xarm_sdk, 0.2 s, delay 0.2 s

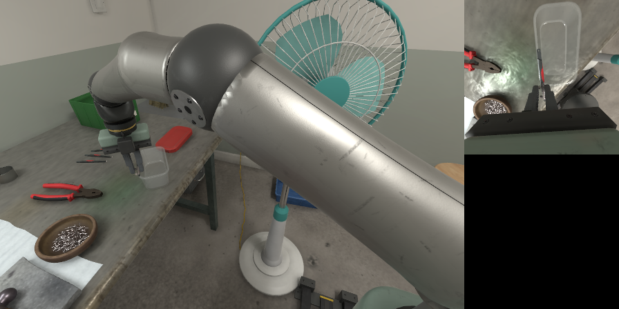R 697 -201 98, 0 0 -100, -75 -66 0, 12. Base. Camera 294 142 473, 27 -77 -58, -94 -33 0
arm.set_servo_cartesian([697.5, -201.0, 98.0, 179.9, 0.0, -49.0])
arm.set_gripper_position(92)
base.move(0.0, 0.0, 0.0)

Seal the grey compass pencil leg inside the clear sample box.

arm.set_servo_cartesian([697.8, -199.9, 98.0, 179.9, 0.0, -48.9])
arm.set_gripper_position(2)
base.move(0.0, -66.6, 0.0)
